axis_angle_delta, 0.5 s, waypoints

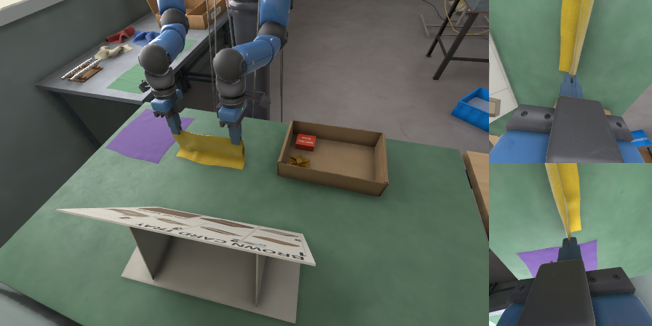R 523 44 93, 12 2 -99, 98 17 12, 3. L 484 251 93, 12 2 -99, -98 -17 -13, 2. Base. Camera 893 550 578, -53 -36 -76, -47 88 -9

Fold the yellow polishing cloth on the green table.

right position: -5.5 -1.0 -5.0; rotation: 0.18 -0.98 0.00 10.7; gripper: 0.3
left position: -5.4 -1.0 -5.0; rotation: 0.19 -0.98 0.00 10.4; gripper: 0.3
base: 0.0 0.0 0.0
